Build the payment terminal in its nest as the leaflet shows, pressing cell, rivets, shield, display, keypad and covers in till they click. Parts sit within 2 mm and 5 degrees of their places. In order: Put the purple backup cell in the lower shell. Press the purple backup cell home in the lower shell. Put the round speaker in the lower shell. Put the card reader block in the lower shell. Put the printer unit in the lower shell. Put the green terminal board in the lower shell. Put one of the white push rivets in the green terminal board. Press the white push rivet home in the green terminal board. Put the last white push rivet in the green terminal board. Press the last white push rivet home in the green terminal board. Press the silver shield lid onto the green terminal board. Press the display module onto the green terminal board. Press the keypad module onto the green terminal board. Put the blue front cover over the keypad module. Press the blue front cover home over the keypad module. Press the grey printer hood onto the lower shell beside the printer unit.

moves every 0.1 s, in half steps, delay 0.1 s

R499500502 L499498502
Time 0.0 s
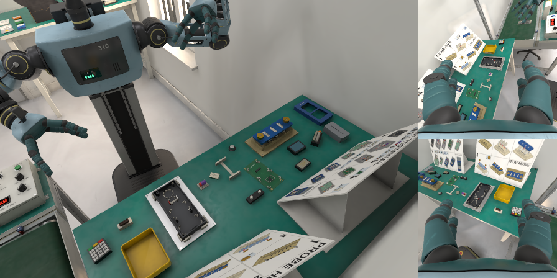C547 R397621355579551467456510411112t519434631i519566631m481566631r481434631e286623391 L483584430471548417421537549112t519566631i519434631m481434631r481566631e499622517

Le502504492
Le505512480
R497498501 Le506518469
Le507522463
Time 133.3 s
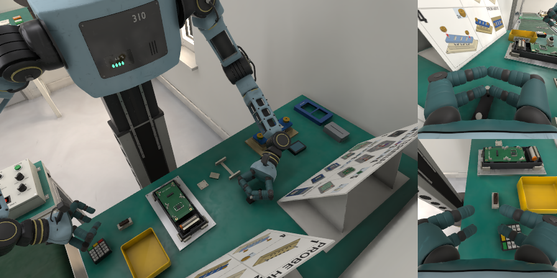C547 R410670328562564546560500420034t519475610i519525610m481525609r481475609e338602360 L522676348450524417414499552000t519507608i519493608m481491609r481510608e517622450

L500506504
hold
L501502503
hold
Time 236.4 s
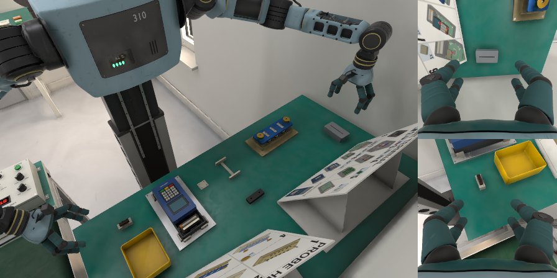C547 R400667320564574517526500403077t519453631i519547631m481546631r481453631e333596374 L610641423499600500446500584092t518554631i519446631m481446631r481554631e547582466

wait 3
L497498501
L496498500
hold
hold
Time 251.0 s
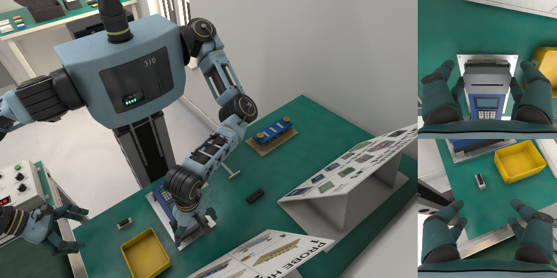C547 R399667320565574517526500403077t519453631i519547631m481546631r481453631e329617378 L479673326499600501420500439110t518563631i519437631m481451636r481549636e514627394

Lm500496498r500505498
Lm500493498r500507498
L500498504m500490497r500510497
Lm500490497r500509497e513480493
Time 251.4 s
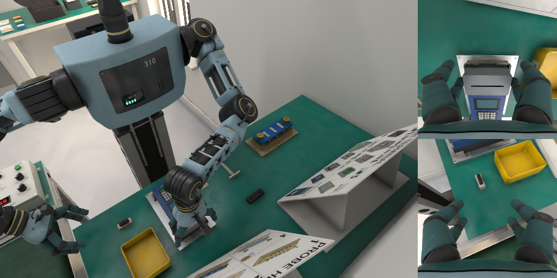C547 R399667320565574517526500403077t519453631i519547631m481546631r481453631e329617378 L479674326500600501420500439110t518563631i519437631m481448634r481553634e514627394

L499498502r500507497e529450484
Lm500495498e539422479
Le540402474
L503498504e532392472
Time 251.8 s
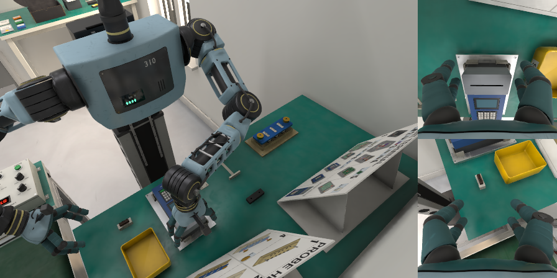C547 R399667320565574517526500403077t519453631i519547631m481546631r481453631e329617378 L479674326500600500420500440110t518563631i519437631m481439632r481562631e518621392

Lr500501500e522386473
L504494505e511390476
L505478503e504408481
L504460505e505432491
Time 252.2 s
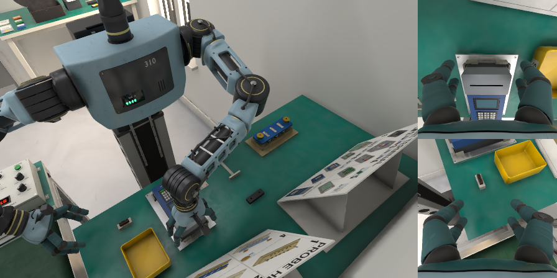C547 R399667320565574517526500403077t519453631i519547631m481546631r481453631e329617378 L479674327500600500420500440110t518563631i519437631m481437631r481563631e522605388

L505440516
L505430532
L503428557502502501500e528404520
L503434577e507334524
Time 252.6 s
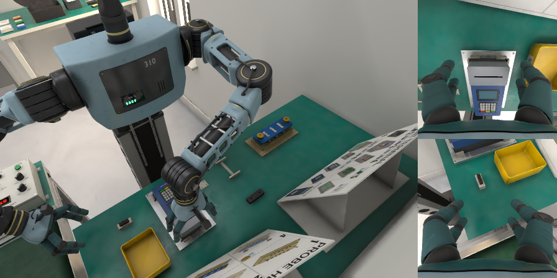C547 R399667320565574517526500403077t519453631i519547631m481546631r481453631e329617378 L479666328500600500421500439110t518563631i519437631m481437631r481563631e524595388

L505440590e485302531
R499500502 L511446595e476314544
L511450586502496501500e477356549
L511458575e482398545
